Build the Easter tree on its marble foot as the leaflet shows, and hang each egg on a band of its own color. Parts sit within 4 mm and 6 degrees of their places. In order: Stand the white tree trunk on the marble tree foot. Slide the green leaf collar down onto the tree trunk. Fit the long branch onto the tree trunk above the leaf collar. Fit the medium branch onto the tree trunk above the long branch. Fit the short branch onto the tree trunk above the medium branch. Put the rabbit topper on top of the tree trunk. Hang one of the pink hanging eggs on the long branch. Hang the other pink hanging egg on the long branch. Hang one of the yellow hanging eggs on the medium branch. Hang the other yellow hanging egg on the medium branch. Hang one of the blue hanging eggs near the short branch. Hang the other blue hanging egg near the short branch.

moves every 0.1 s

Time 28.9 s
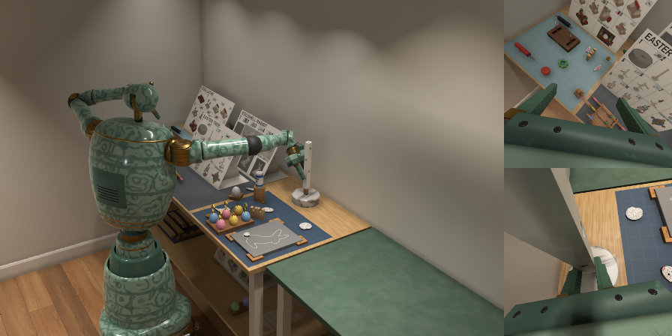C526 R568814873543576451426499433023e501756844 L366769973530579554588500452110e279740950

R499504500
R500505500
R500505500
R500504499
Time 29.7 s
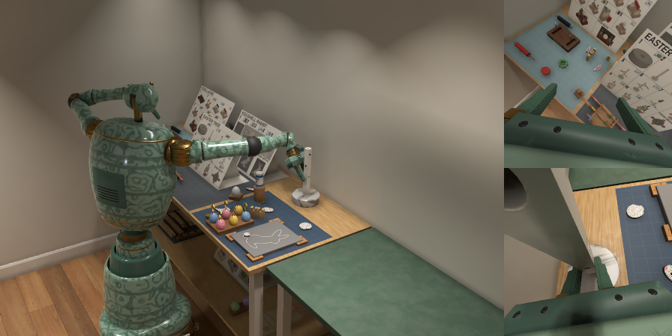C526 R568816874542576451426498433023e501757845 L366769973530579554588500452110e279740951

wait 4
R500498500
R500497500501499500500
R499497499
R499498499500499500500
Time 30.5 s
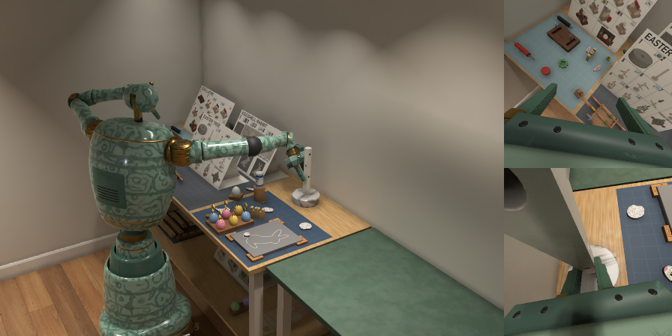C526 R568815873543577452426499432023e501757843 L366769973530579554588500452110e279740950

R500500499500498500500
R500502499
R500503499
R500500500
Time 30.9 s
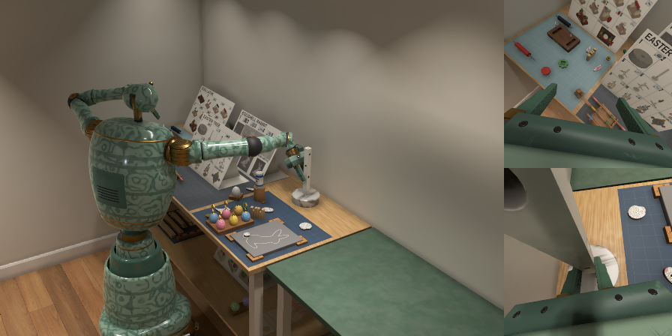C526 R568816873544576453427499431023e501757843 L366769973530579554588500452110e279740950

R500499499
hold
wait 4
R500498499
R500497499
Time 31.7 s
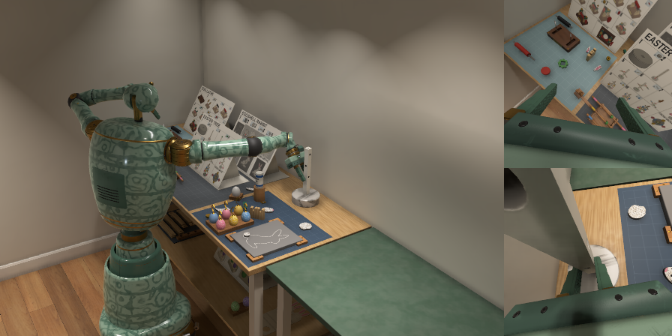C526 R568816873544577453427499431023e501757842 L366769973530579554588500452110e279740950

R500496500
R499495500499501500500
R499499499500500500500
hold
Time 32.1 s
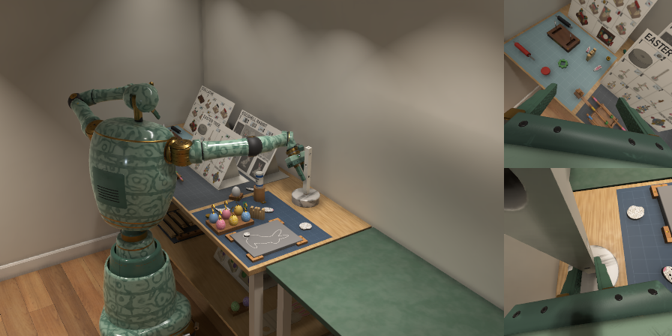C526 R568815873543577453427499432023e501756843 L366769973530579554588500452110e279740950

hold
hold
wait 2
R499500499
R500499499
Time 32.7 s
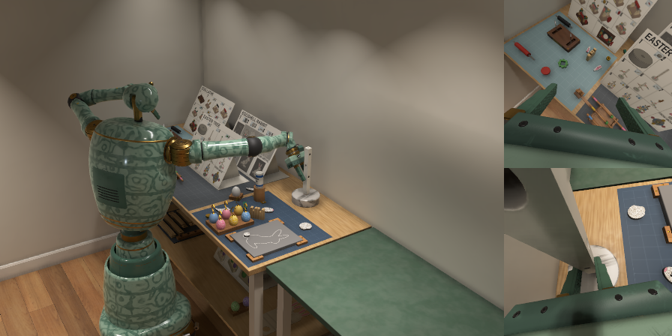C526 R568815873543577453427499432023e501756842 L366769973530579554588500452110e279740950

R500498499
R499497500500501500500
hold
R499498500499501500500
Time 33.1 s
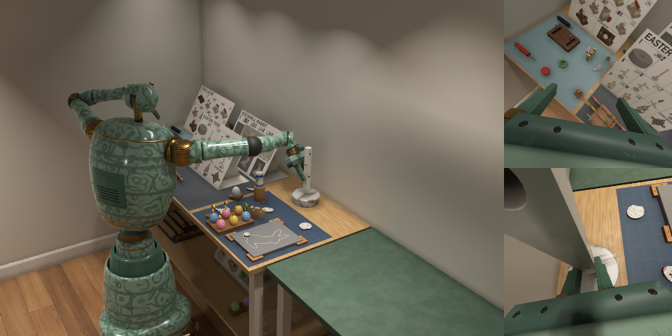C526 R568815873543577452426499432023e501756843 L366769973530579554588500452110e279740950

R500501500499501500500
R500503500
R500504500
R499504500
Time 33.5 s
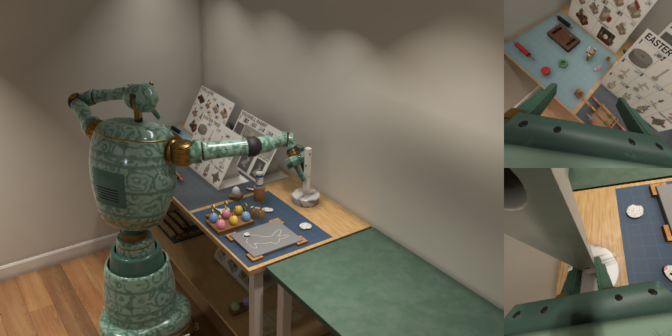C526 R568816873542577451426498433023e501757845 L366769973530579554588500452110e279740950

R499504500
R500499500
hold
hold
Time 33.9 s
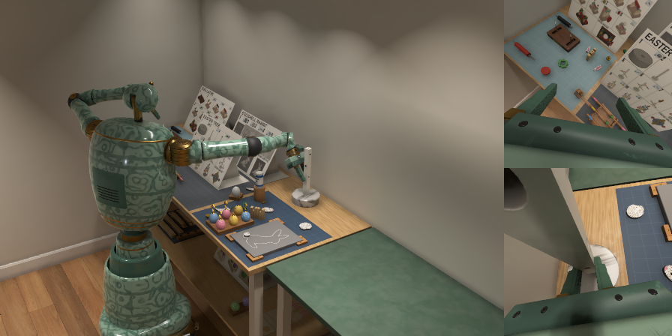C526 R568816874542576451426498433023e501757845 L366769973530579554588500452110e279740950

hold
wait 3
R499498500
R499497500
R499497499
